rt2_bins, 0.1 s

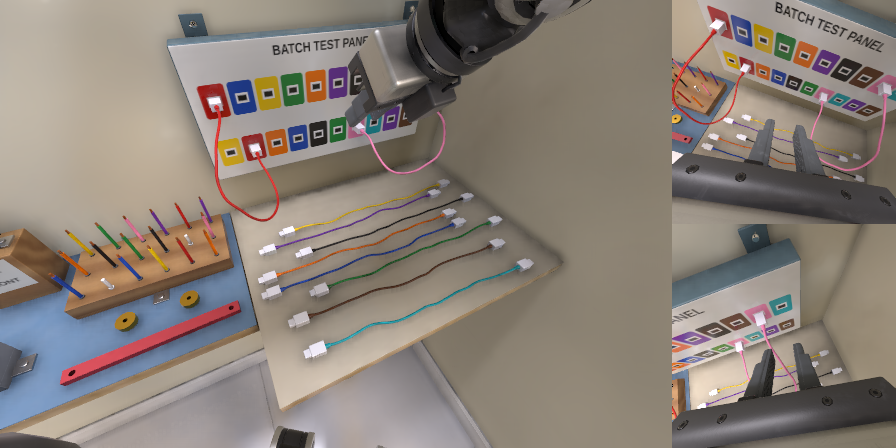R 609 -85 281, 57 25 -78, 42 -91 1, 26. L 453 26 261, 54 47 -70, 66 -75 1, 26. Base. Head 9 46. Camera 120 12 397, 69 11 -71, 15 -99 0

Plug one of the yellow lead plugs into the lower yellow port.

0 120 116 126 128 128 116 196 119 128 120 128 128 138 195 128 128 128 128 128
